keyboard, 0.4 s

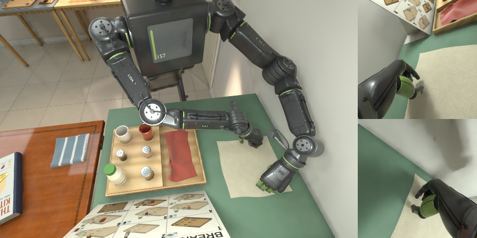R 290 678 346, -2 100 1, 100 2 3, 10, tips 15 29 124, 15 64 125, 6 43 74, -10 40 66, -21 39 60. L 306 675 168, 0 100 1, 74 -1 67, 10, tips 15 -29 124, 15 -65 126, 7 -44 74, -10 -41 65, -22 -39 59. Base. Camera 1465, -2 82 58, 100 3 0

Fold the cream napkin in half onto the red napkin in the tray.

L> a1 s1
